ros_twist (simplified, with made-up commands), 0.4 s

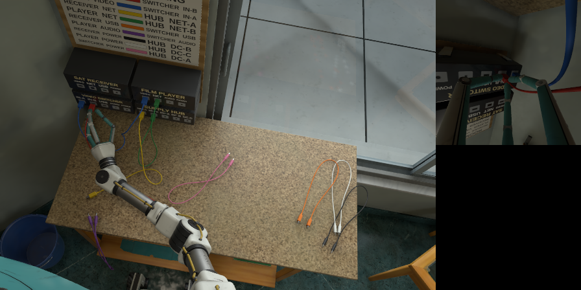R 706 337 178, 87 49 10, -49 82 29, 13, tips 0 -22 200, 7 3 199, -8 2 200. Base. Camera 25 -122 1419, 45 -3 -89, 11 -99 8

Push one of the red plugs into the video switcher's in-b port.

twist: {linear: {x: 0.003, y: -0.001, z: -0.003}, angular: {x: -0.01, y: 0.00, z: -0.48}}
gripper: {position: 0.003}
thumb: {thumb_x: 0.000, thumb_y: 0.000, thumb_z: 0.000}
index: {index_x: 0.013, index_y: 0.002, index_z: 0.007}
middle: {middle_x: -0.005, middle_y: 0.029, middle_z: 0.006}
cmd_vel: {linear: {x: 0.000, y: 0.000}, angular: {z: 0.000}}
